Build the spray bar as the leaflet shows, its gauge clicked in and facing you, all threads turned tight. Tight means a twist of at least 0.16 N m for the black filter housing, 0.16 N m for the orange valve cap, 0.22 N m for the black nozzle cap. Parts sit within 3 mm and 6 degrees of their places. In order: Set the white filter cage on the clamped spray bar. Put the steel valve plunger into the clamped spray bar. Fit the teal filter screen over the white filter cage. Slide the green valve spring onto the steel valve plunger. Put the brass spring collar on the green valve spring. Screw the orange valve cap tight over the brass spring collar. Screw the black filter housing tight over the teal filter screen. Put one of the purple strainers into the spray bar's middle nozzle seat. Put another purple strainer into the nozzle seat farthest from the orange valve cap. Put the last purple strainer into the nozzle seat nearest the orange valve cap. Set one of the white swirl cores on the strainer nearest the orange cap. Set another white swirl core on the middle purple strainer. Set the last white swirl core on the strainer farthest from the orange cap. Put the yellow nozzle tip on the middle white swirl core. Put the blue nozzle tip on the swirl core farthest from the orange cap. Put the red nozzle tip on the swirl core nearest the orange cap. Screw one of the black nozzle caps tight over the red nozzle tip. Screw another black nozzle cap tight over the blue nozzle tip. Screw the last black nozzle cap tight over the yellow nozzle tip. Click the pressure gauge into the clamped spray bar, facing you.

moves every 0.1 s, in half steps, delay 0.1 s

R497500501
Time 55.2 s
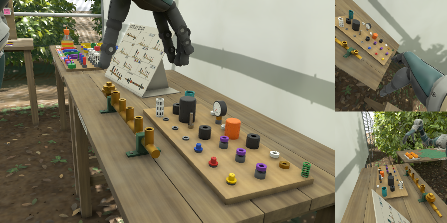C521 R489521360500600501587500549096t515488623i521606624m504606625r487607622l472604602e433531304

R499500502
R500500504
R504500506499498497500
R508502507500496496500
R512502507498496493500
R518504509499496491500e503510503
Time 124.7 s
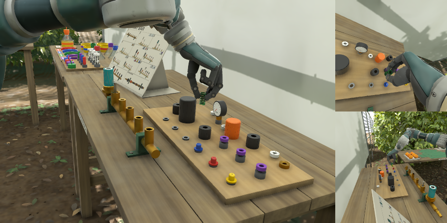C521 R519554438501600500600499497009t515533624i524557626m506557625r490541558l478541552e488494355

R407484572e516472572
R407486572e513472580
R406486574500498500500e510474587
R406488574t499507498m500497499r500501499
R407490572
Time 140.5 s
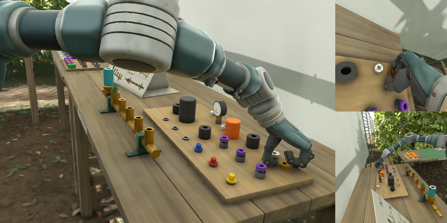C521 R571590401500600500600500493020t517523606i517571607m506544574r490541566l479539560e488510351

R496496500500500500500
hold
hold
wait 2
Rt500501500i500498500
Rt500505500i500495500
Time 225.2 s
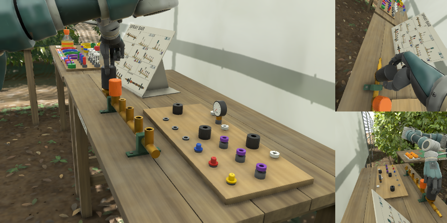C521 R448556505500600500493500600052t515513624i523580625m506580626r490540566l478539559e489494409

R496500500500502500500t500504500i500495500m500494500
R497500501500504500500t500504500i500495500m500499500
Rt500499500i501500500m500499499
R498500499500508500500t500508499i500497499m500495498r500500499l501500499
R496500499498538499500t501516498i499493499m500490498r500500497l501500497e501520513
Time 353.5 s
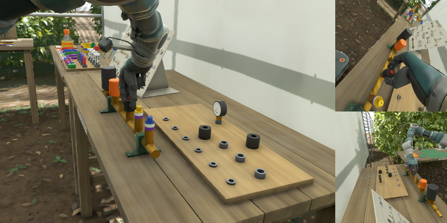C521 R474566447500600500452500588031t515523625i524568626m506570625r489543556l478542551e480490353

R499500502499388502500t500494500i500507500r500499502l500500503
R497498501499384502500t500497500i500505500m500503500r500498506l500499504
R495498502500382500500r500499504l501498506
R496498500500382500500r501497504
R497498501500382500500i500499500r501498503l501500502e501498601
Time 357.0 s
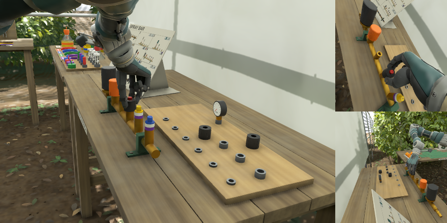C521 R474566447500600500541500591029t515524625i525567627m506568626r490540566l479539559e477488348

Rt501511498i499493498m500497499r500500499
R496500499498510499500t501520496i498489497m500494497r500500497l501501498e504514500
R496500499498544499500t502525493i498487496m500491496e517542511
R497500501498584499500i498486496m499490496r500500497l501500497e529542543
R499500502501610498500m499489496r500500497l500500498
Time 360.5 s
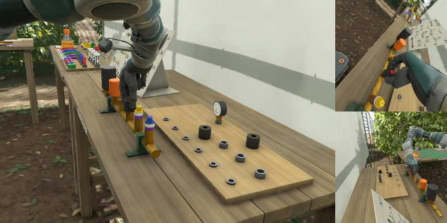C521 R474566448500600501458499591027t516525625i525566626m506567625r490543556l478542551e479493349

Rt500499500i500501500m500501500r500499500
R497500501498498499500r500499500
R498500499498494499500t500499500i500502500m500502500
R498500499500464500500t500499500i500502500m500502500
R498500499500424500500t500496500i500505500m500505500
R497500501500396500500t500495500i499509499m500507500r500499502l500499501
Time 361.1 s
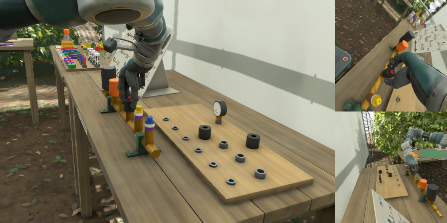C521 R474566447500600500429500571036t516521625i525571626m506572625r490542556l478542551e481497353

R497498503500386500500t500497500i499506499m500504500r500499506l501498505
R497498503502384501500r500499505l501497505
R497498501499384502500i500499500l501498505e513510603
R498498499500382500500r500500502l500500503
R497498501498382499500r500500502l500501503
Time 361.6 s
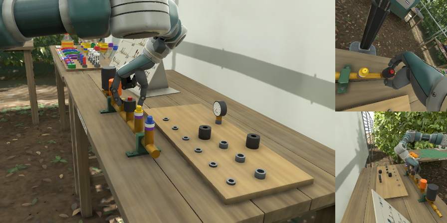C521 R474566448500600501401500485041t515519625i524575625m506575626r490541562l478539557e485502377

R497500501498382499500r500500502l500500502
R497500501498384499500r500500502e486478582
R498498499501384498500r500500502e476440570
R498498499501382498500r500500502l501500501
R498498499498382499500
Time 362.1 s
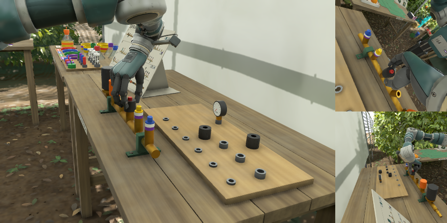C521 R474566448500600501463501407041t515519625i524575625m506575626r490540565l479539559e481494396

R500500500498384499500
R500498500500384500500
R497498501500384500500
R496500500500384500500e496472475
R496500500500384500500
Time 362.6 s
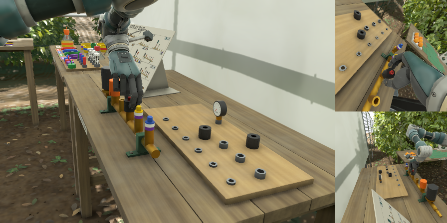C521 R474566448500600501562501421041t515519625i524575625m506575626r490541566l479539560e480489395

R496500500500384500500
R497500501500384500500
R498500499500384500500
R498498499500384500500e500496391
R496500500499384502500
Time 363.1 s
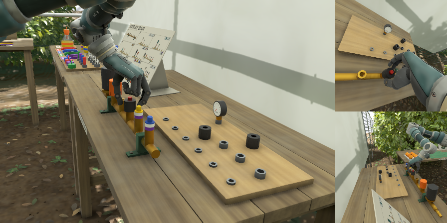C521 R474566447500600500599500514041t515519625i524575625m506575626r490541566l479539560e481486374

R495500502501384503500
R497500501502390501500e483518385
R500498500502400501500
R499498502502414501500
R499500504502446501500
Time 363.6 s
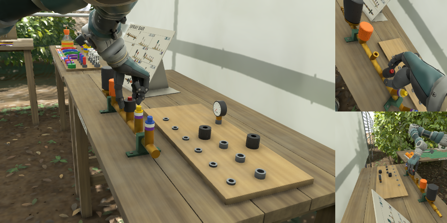C521 R473566447500600499548501588041t515519625i524575625m506575626r490541566l479539560e478488350

hold
R499500502
hold
Rt500504500i500497500m500497500
Rt500506500i500495500m500495500
R497498501500502500500t499506500i500495500m500495500e501508492
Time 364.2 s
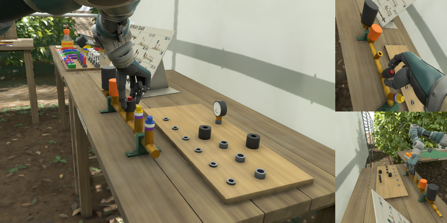C521 R474566448500600500540500592037t516521625i524573625m506573626r490541566l479539560e478489348

Rt499505500i500495500m500494500e503516493
R497500501500504500500t500501500i500495500m500494500
Ri500495500m500494500
R497500501500502500500t500506499i499498500m500498499
R496500499500502500500t501516496i499496498m500495497r500500498l500500498
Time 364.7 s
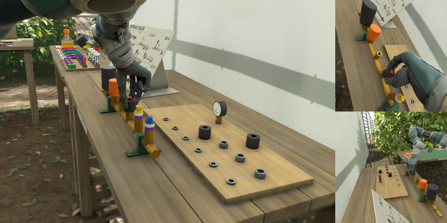C521 R474566448500600500542500591029t515523625i524566626m506567626r490541566l479539560e478491348

R496500499500510500500t502524493i498492497m499492496r500500497e503514499
R497500501498542499500t502524493i499490497m499490496r500500497l501500497e514528514
R497500501498580499500m499489496r500500497
R499500502499602497500i498489497m500489496r500500497l501500497
R499498502501608498500r500500497
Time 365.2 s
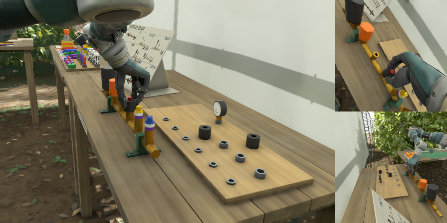C521 R474566447499600500573501569026t515527624i524567625m506567625r490540562l479539556e482494357

R499498502501610498500r500500497l500500498e515488614
R500498500499612497500r500501497l500500498e505476619
R500498500497610497500
R500498500498610499500r500501498l500501498e491486599
R500498500500610500500e483474585
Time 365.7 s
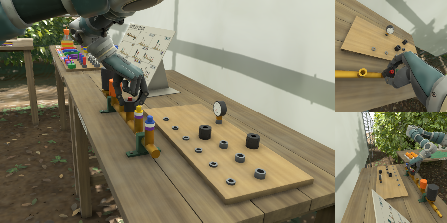C521 R474567448500600500598500479026t514526624i524567625m506567625r491541558l479539553e482491385

R500496500498612499500e473458579
R500496500498612499500r499501499l500501499e478476564
R500496500498612499500
R500496500500610500500
R498496499500610500500e505522510
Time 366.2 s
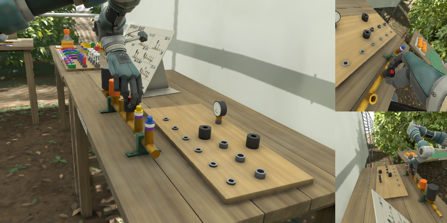C521 R474567448500600500537500407026t514526624i524567625m506567625r490542556l478541551e479488399

R498496499500610500500
R498496499500610500500
R498496499501610498500
R497498501501610498500e512512462
R497498501502610501500
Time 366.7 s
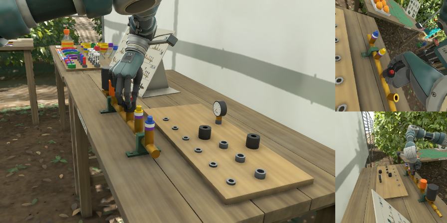C521 R474567448500600500437500423026t514526624i524567625m506567625r490542556l478541551e481493394

R497498501502610501500
R497498501500610500500
R497498501501610498500
R497498501501610498500
R497498501500608500500
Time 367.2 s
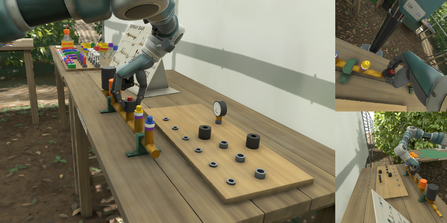C521 R474567447500600500400500500026t514526624i524567625m506567625r490542556l478541551e484493374

R497498501500588500500
R497498501500566500500
R497498503500542500500
R497498501500526500500
R497498501501518498500
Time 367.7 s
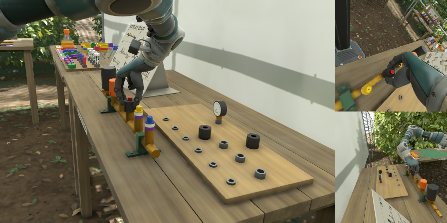C521 R474567447500600500419500559026t515526624i524567625m506567625r490542556l478541551e482491361

R497498501501516498500
R497498501500516500500
R497498501500518500500
R497498501500528500500
R497498501501542498500e490498469
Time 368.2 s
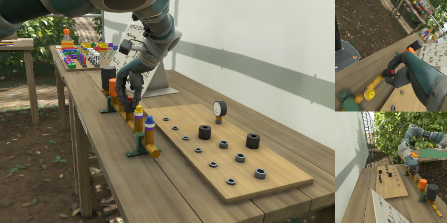C521 R474567447500600500430500571026t515526624i524567625m506567625r490542556l478541551e480489357

R497498501501550498500e491506462
R497498501500548500500e492508465
R497498503500532500500
hold
hold
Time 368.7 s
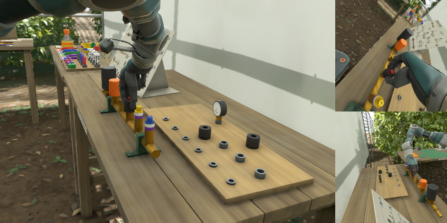C521 R474567447500600500458500591026t515526625i524567625m506567625r490542556l478541551e478489351

hold
Rt502512497i499494499m500494498
R497498501500498500500t500501500i500499500m500499500
Rt500499500i500501500m500501500
R497500501500498500500t500499500i500502500m500502500
R497500501500496500500t500499500i500502500m500502500
R496500500500490500500t500498500i500503500m500503500
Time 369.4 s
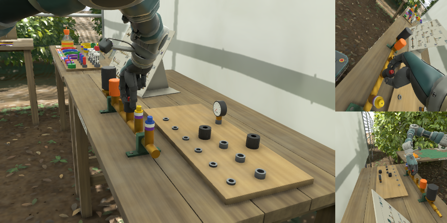C521 R474567448500600500457500590031t515523625i524569625m506569626r490542556l478541551e479489351

R497500501500454500500t500494500i500506500m500506500r500499502l500499502
R498500499498414499500i500505500r500498506l500499503
R499500502500390500500t500497500
R497498501500384500500l501499505
R496498500499384502500r500500502
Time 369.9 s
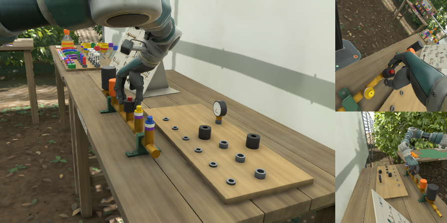C521 R474567448500600500413500549042t515518625i524575626m506575626r490540562l478540554e484498364

R496498500499384502500t500501500r500500502l501499504
R497498501500382500500r500500502l500500502e503504601
R497498501500382500500r500500502
R497498501498382499500r500500502l500500501
R497500501499384497500e486480578
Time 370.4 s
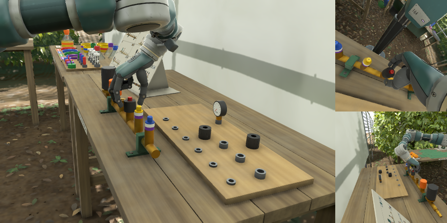C521 R474567448499600501419500441041t515519625i524575626m506575626r490540565l478539559e484500388

R500500500499384497500e479458567
R498498499499382497500e473440556
R498498499498382499500
R498498499500384500500e483462517
R498500499500384500500
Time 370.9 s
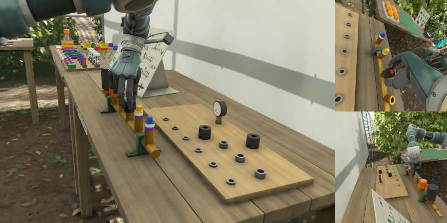C521 R474567448500600500500500400041t515519625i524575626m506575626r490540566l479539560e479489399

R497498501500384500500
R497500501500384500500
R497500501500384500500
R496500499500384500500
R496500500500384500500
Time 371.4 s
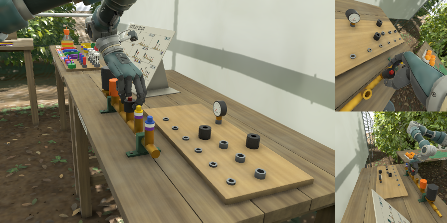C521 R474567448500600501587501450041t515519625i524575626m506575626r490540566l479539560e479483389

R497498501500384500500
R497500501500384500500
R497500501500384500500
R496500500500386500500
R497498501502394501500e483516391
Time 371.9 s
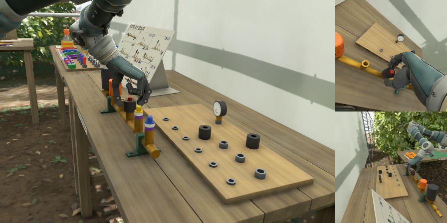C521 R474567447500600499581500558041t515519625i524575626m506575626r490540566l479539560e480486361

R497500501501404503500
R499500502501422503500
R501498503502456501500
hold
hold
